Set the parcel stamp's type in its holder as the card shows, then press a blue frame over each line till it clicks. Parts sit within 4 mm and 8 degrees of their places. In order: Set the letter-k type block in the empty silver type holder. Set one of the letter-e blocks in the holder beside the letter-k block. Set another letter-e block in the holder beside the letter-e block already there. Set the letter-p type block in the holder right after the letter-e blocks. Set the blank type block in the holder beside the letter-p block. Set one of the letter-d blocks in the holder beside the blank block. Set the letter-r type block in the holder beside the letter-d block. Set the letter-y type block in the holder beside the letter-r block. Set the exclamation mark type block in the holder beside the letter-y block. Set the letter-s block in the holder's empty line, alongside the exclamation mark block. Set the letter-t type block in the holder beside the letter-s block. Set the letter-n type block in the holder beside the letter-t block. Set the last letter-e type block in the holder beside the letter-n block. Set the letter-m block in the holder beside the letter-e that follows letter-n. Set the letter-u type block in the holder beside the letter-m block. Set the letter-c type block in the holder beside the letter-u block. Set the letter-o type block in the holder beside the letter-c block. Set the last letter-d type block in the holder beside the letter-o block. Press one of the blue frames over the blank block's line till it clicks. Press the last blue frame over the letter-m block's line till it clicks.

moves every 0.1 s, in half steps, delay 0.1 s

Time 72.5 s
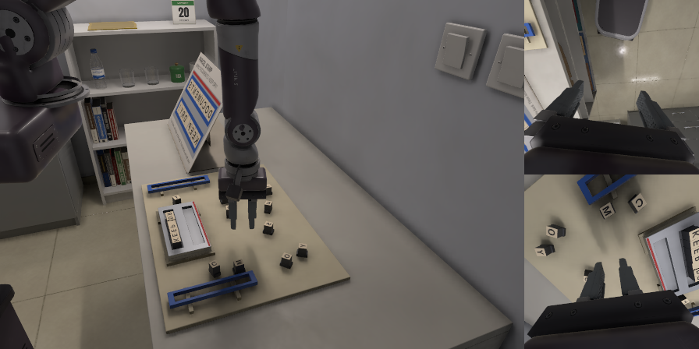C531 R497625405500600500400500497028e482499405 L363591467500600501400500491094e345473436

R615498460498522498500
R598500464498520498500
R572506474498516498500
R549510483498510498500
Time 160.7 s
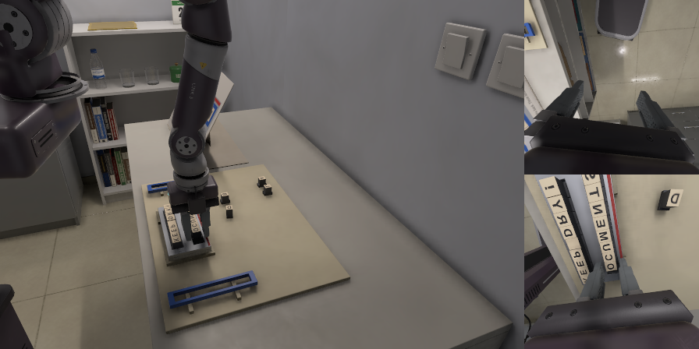C531 R469630403500600500594500534028e477504404 L363591467500600501400500491094e345473435

R498488500
R500482500500498500500
R500474500500496500500
R501476504500484500500
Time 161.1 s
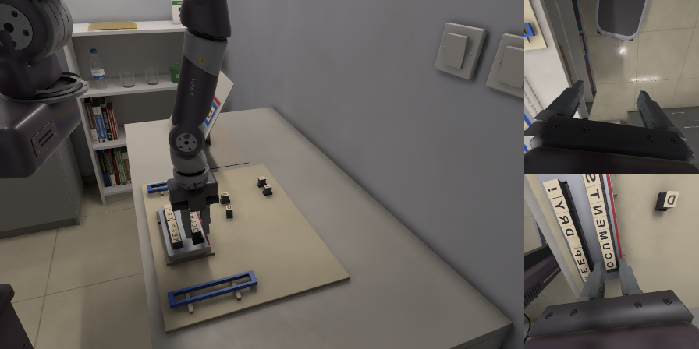C531 R469627404500600500594500535028e476500404 L363591467500600501400500491094e345473435

R504486511500464500500
R511494520500440500500
R518498527500418500500
R521498533500404500500
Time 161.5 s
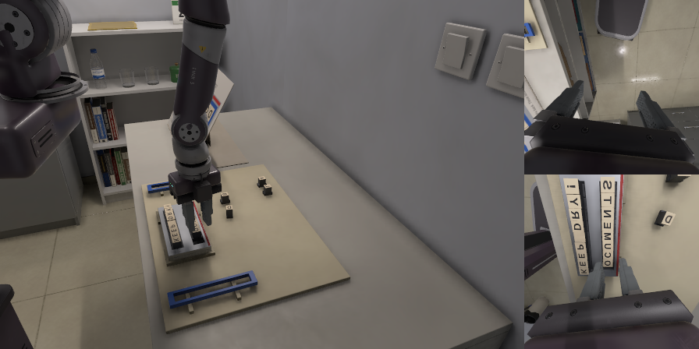C531 R471625406500600500581500559028e476498407 L363591467500600501400500491094e345473435

R523498538500400500500
R528498546500410500500
R534498556502424500500
R537500562502444500500
